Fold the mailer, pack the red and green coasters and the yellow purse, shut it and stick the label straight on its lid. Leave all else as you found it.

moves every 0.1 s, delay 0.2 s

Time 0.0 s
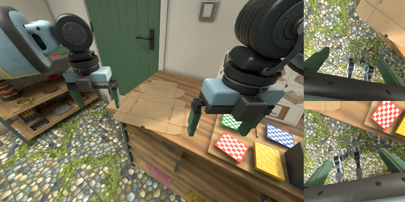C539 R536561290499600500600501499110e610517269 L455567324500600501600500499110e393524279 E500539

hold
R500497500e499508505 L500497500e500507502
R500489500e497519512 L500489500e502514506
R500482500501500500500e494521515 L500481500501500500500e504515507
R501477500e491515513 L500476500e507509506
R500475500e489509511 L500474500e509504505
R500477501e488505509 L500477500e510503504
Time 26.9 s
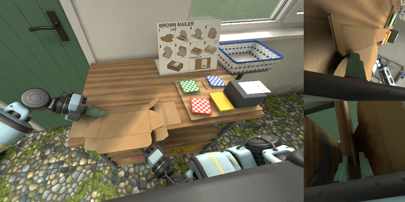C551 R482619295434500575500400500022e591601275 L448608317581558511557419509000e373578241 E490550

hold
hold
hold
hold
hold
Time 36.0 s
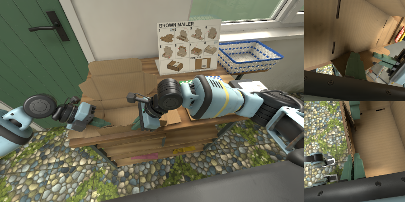C551 R481611302445583495484496599003e588572297 L455604305570571506570430514000e371573240 E490551

L453502523
L451508524500500499500
L455514525502500498500
L460519528504500496500
L467521532505499495500e509505513
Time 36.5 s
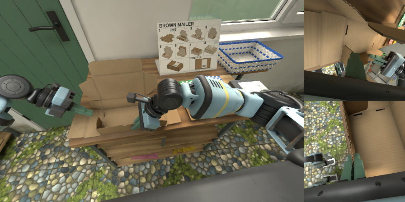C551 R481611302445583495484496599003e588572297 L431602317572569506568428513000e370571240 E490550

Re501497501 L475520535505499496500
L487514538504499498500
L499508539
L511504530
L521502518500500501500
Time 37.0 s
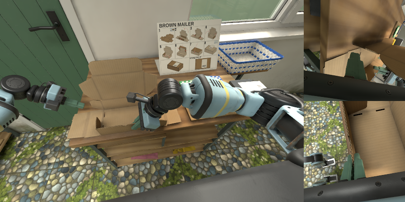C551 R481611302445583495484496599003e588571297 L420611336576564511563423509000e380573253 E490550

L527501509
L526501504
L517501501
hold
hold
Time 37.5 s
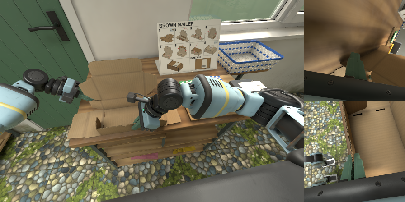C551 R481611302445583495484496599003e588571297 L432611341576564510564423509000e385575258 E490550

hold
L497499481
L494500464501500500500
L497500465504500500500
L504500475507500501500e480501471
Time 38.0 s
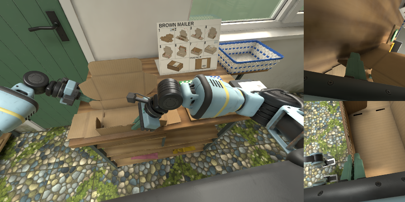C551 R481611302445583494484496599003e588571298 L430611332575565512564424508000e379576251 E490551

L511500480509500502500
L515501482510500502500
L520500486512500503500
L525501490512500505500
L526502495512500507500
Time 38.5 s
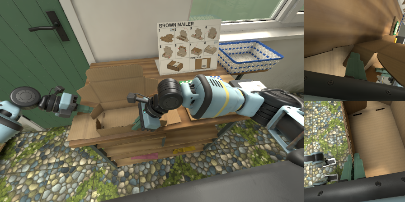C551 R481611302445583493483497599003e588571297 L438611323572564526568427493000e371577237 E490550

L523502500512499508500
L522501505511499508500
L520501510510498508500
L516500514508498506500
L511500515505498504500
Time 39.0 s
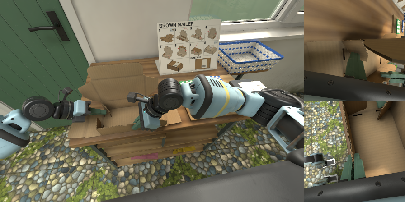C551 R481611302445583495485496599003e588571297 L449611325561567542578440481000e372579237 E490550

L506500513502499503500
L504500509
L502500505
L498498500500499501500
L486487488495496508500
